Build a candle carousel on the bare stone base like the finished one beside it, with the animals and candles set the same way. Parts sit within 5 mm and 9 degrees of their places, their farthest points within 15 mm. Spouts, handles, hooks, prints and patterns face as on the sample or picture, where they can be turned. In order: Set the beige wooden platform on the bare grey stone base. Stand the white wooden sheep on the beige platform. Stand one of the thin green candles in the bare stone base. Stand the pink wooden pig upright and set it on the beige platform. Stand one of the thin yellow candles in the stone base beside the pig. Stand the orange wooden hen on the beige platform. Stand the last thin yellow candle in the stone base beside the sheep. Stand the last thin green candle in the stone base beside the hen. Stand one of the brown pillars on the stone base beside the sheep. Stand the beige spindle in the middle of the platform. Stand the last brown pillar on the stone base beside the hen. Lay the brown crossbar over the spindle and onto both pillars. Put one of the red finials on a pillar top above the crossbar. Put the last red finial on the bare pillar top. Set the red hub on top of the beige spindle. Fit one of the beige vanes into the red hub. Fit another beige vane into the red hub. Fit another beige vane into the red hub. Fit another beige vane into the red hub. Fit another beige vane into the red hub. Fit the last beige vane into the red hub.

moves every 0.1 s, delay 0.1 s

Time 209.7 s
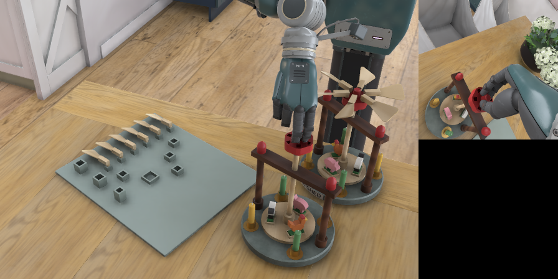C538 R539651446500600501488501401007t515534624i524555626m506558625r490542557l479541552e484598529

R502502500500502501500
R502502500499503503500
R502502500499503504500
R502502501499503504500
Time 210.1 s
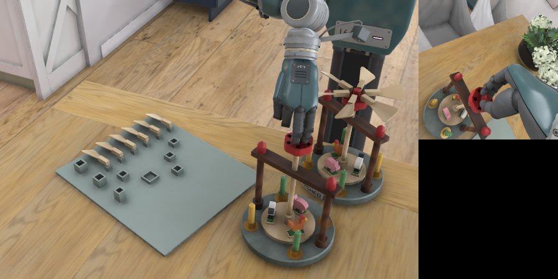C538 R539652445498600500485500401007t515534624i524555626m506558625r490542557l479541552e485597528

hold
hold
hold
R501501501500500501500
R502502501
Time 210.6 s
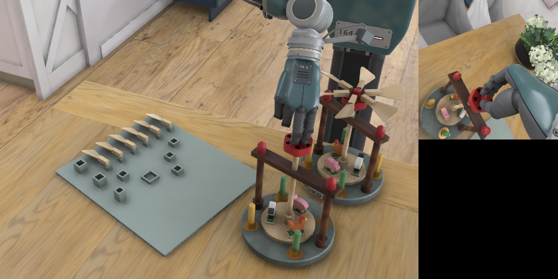C538 R539652445495600500483499401007t515534624i524555626m506558625r490542557l479541552e486597527

R502505501t499507498i499497499
R502507500
R501505500
hold
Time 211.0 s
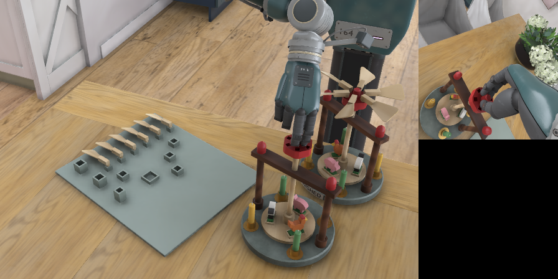C538 R539654445494600500483499401007t514535624i523555626m506558625r490542557l479541552e486597527

Rt500509498i500496499m500495498
Rt500510497i500496498r500501499l500500499
R501503501t500511497i499495498m500494497
R501506501
R502509501500502501500
